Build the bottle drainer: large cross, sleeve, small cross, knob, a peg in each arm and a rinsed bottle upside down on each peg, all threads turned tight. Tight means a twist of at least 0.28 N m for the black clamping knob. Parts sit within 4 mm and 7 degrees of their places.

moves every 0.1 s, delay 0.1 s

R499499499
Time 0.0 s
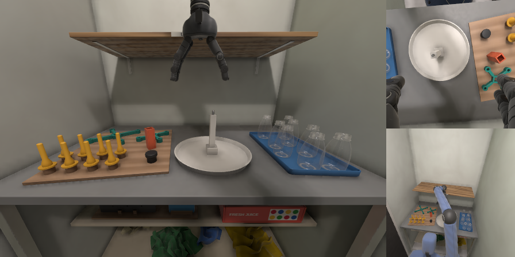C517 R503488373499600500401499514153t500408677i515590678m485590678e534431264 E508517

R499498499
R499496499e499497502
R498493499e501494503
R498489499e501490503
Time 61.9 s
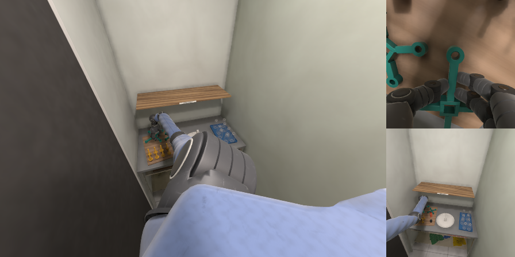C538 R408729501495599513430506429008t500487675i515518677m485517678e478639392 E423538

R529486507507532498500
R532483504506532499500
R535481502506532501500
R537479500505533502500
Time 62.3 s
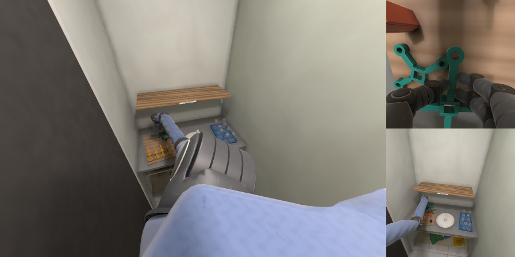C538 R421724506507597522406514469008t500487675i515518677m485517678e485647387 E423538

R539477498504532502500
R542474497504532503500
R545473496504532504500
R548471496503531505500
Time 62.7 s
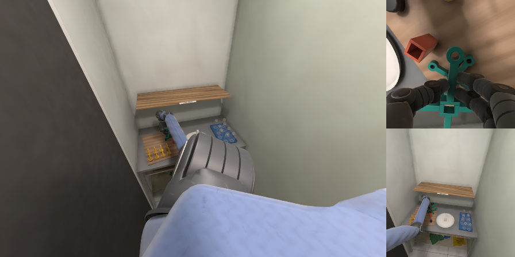C538 R441713506514596523404508525008t500487675i515518677m485517678e493658378 E423538

R551470496502530506500
R551472496502529506500
R552473497501528505500
R554475498500526505500
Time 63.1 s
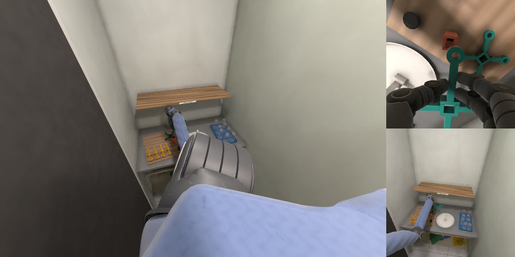C538 R460703505514597520421499561008t500487675i515518677m485517678e496662373 E423538

R555478498499525505500
R556482497498524504500
R552485498498522503500
R539489498498516502500
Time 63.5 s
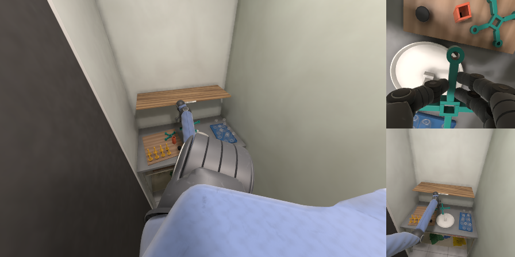C538 R487693504511599512454494589008t500487675i515518677m485517678e501663372 E423538

R525493498498510500500
R512496499499505499500
hold
R501497499
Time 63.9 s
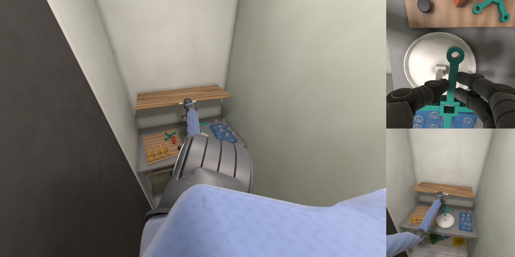C538 R496691503511599508467496594008t500487675i515518677m485517678e503662373 E423538

hold
hold
hold
R500498500
hold
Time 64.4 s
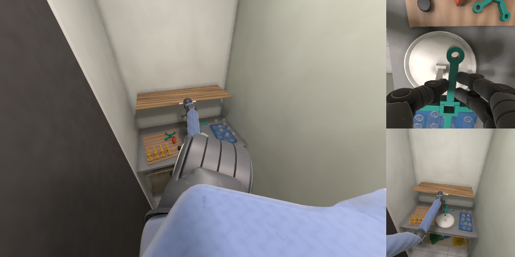C538 R496691503512599508467496594008t500487675i515518677m485517678e504662374 E423538

hold
R501498499
Rt500517492m500482492
hold
R502499495
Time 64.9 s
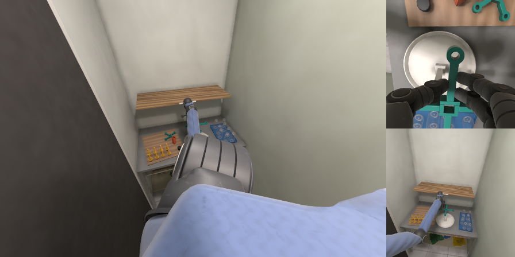C538 R496691504512599508467496594008t500487675i515518677m485517678e504662374 E423538

R504501489
R505505484
R506510481
R505514484
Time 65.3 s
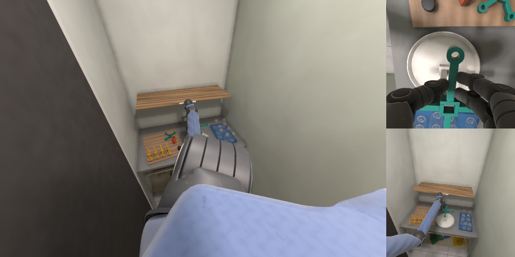C538 R498693499512599509467496594008t500487675i515518677m485517678e504665370 E423538

R503514493
R501513498
R501511499
R500509499
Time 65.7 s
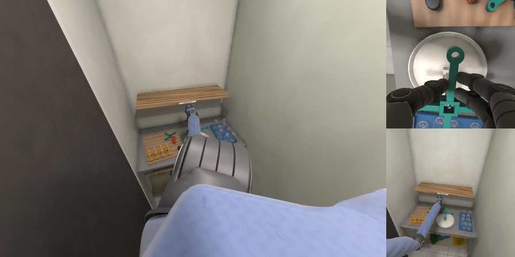C538 R499700496512599508467496594008t500487675i515518677m485517678e506669366 E423538

R500507499t500515494i500489496m500484493
R501503498t500511496i500492497m500487495
R501500498
hold
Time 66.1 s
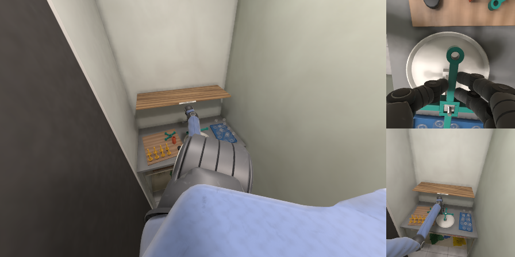C538 R499704496512599508467496594009t500486676i515518677m485517678e506669365 E423538

Rt500512495
hold
R500503499
R500513499
R500525499499500500500
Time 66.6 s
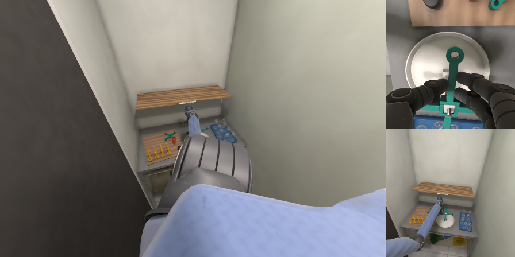C538 R498707497512599508467496594009t500486676i515518677m485516678e507669365 E423538

R500536499
R500540500499500500500t500513494m500486494
R500539499t500515493i500490496m500485494
R500530499500499500500t500517492i500488496m500483493
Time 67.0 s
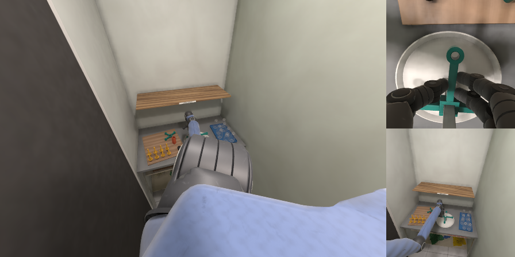C538 R498722497513599506467499594009t500486676i515518677m485516678e508670364 E423538

R500521498t500518492i500487495
R500511498500498501500
R501503497500495501500
R502498496501494500500
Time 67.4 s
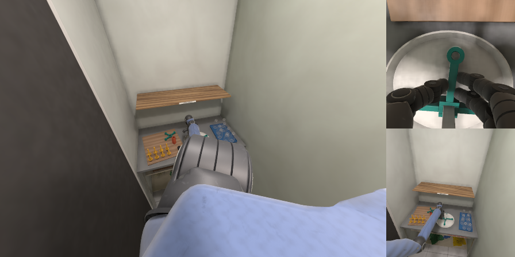C538 R499730496512599506463499593008t500486676i515518677m485516677e510670363 E423538

R502499495500494500500
R501499497500496500500
R500499498
hold
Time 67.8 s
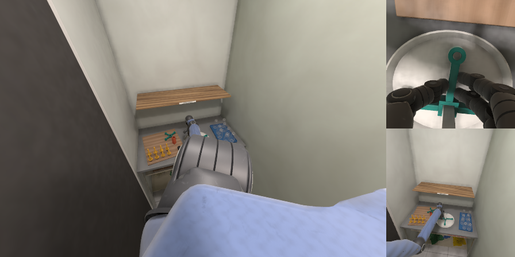C538 R499730496512599507458499591008t500487676i515518677m485516678e510671362 E423538

hold
R500499498500501501500
R500499499499502501500
R500499499499503500500
R500499500500505500500
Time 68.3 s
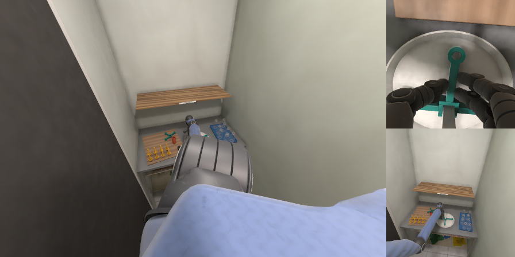C538 R499730496511599506460499592008t500486676i515518677m485516678e510671363 E423538

R500499500500504501500
R500499499499503501500
R500499499
R500499499500501500500
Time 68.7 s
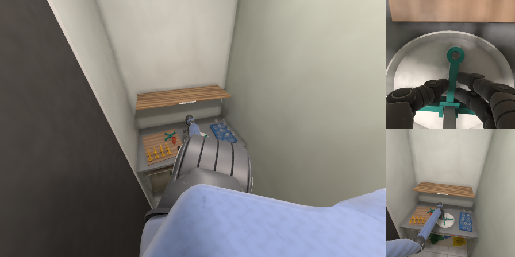C538 R499731496511599505465499594008t500486676i515518677m485516678e509670364 E423538

hold
hold
Rt500509497i500493498m500491497
Rt500501500i500499500m500499500
Rt500499500i500502500m500501500
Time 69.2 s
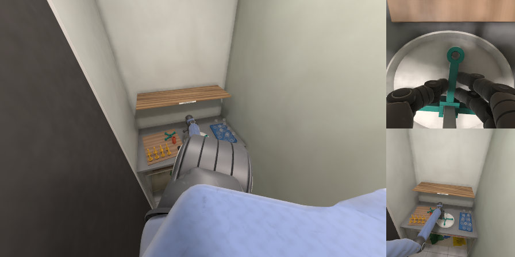C538 R499731496512599505466499594009t500486676i515518678m485517678e509670364 E423538

Rt500498500i500503500m500502500
R501498499t500497500i500504500m500503500
Rt500490500i500508500m500508500
R501496499t500481500i500516500m500516500
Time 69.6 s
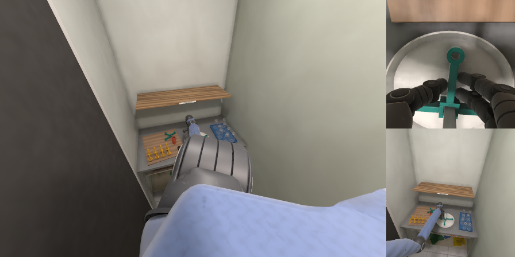C538 R499731496511599505466499594016t500483676i515522678m485520678e509670364 E423538

R500493498t500483500i500513500
R499486498t500489500i500507500
R496480497500499500500
R485474493501495501500
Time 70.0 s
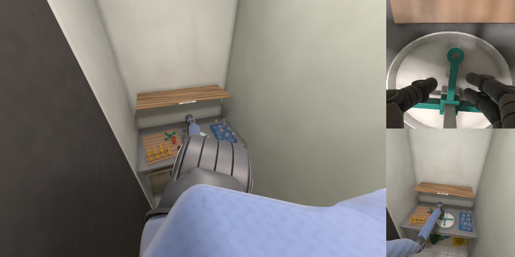C538 R498728496511599505466499594047t500465676i515535678m485534678e509670363 E423538

R473471488504490502500
R472482487509482500500
R476495487513475499500
R481501488514472499500
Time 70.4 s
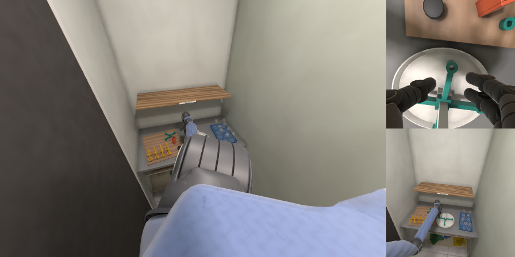C538 R488718492509598517447490584049t500463676i515535678m485535678e506677353 E423538

R483501489514470498500
R484501489512470497500
R484501489511470497500
R484501490511469496500e524505486
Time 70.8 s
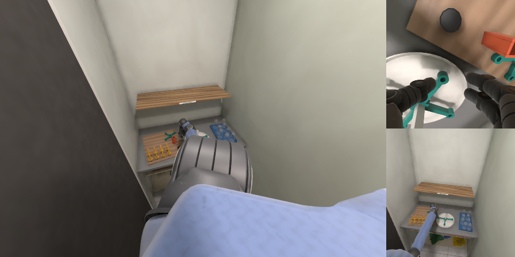C538 R480719489502593536418481555050t500463676i515535678m485535678e511682344 E423538

R486501491511470496500e529501492
R488500493510469496500e531498496
R488500494510469495500e532495500
R488500495510469495500e533493504
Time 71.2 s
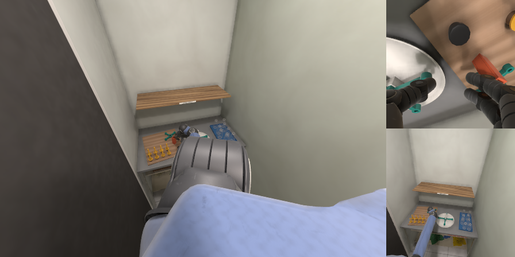C538 R473720486488587548402482508050t500463676i515535678m485535678e524683338 E423538

R489499496510469496500e533490508
R488498497510468497500e531488511
R488497499510468498500e528485515
R488494501509469501500e523484520
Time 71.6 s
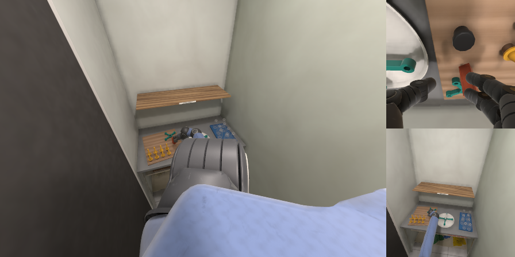C538 R466719485469580551411494455050t500463676i515535678m485535678e542678341 E423538

R488492501508470504500e518483523
R491493500507477504500e512487517
R494495499506485502500e507492510
R498497499504493501500
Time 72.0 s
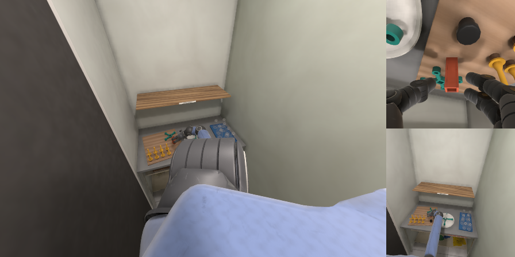C538 R460717485449574545433498426050t500463676i515535678m485535678e547674346 E423538

hold
R500498499
hold
hold
hold
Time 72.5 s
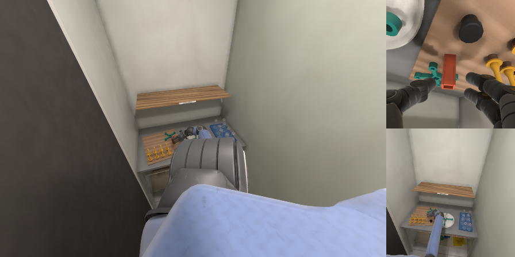C538 R460717485446572544437500422050t500463676i515535678m485535678e548673346 E423538

R495505504
R490513510
R487518513
R486518514
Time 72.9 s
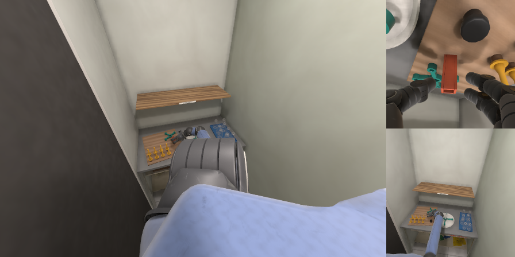C538 R456721488446572544437500422050t500463676i515535678m485535678e546673348 E423538

R487515511
R491511506
R495505502
hold
